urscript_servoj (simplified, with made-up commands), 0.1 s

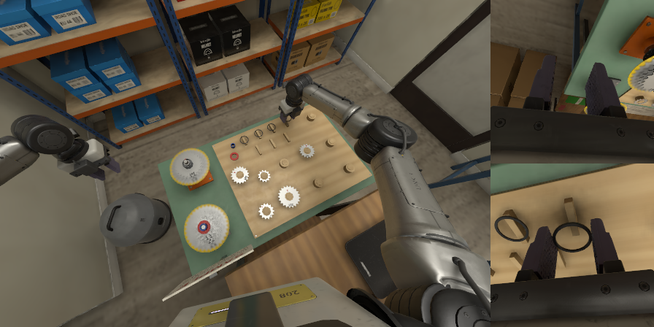R joints 68 32 -81 58 76 -78 12, 649 -298 52, 0 0 -100, 24 -97 0, 41. L joints 94 67 -103 105 98 -86 -122, 459 379 202, -16 -6 -98, 34 -94 0, 37. Torso joints 392. Base. Camera 215 -11 687, 35 -7 -93, -19 -98 0
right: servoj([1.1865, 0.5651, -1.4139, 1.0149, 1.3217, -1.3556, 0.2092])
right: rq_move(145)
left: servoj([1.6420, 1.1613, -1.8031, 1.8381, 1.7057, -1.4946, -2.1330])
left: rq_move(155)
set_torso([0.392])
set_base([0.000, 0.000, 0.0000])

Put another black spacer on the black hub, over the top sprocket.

right: servoj([1.1874, 0.5669, -1.4143, 1.0333, 1.3191, -1.3601, 0.2256])
right: rq_move(172)
